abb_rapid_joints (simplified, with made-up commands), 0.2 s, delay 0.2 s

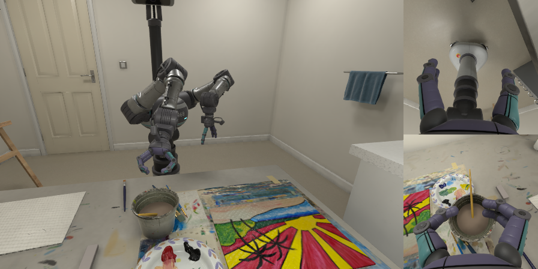R joints 135 -14 -42 109 37 4 101, 378 -420 150, 42 -73 -55, -87 -50 0, 29, tips 0 -21 85, 8 19 85, -8 19 85. L joints 121 10 69 105 118 70 -6, 275 -4 89, 0 0 -100, 0 -100 0, 83, tips 0 50 96, 8 -49 97, -8 -49 97. Torso joints 170. Camera 693 -696 388, -52 79 -33, 83 55 1
T_ROB_R: MoveAbsJ [135.3,-14.4,-42.4,109.2,37.0,4.2,101.5], v10, fine, tool0;
T_ROB_R: g_MoveTo 29.1;
T_ROB_R: Set_thumb [0.0,-21.1,84.6];
T_ROB_R: Set_index [7.6,19.2,85.1];
T_ROB_R: Set_middle [-7.6,19.3,85.1];
T_ROB_L: MoveAbsJ [121.4,10.3,68.7,105.1,117.7,69.6,-6.1], v10, fine, tool0;
T_ROB_L: g_MoveTo 83.2;
T_ROB_L: Set_thumb [0.0,50.0,96.0];
T_ROB_L: Set_index [7.6,-49.3,96.7];
T_ROB_L: Set_middle [-7.6,-49.3,96.7];
Set_torso [169.6];

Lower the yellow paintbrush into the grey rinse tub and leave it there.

T_ROB_R: MoveAbsJ [140.6,-20.4,-45.2,111.2,37.1,-3.2,100.6], v150, fine, tool0;
T_ROB_R: g_MoveTo 37.4;
T_ROB_R: Set_thumb [0.0,-25.0,84.6];
T_ROB_R: Set_index [7.6,23.7,85.0];
T_ROB_R: Set_middle [-7.6,23.8,85.0];
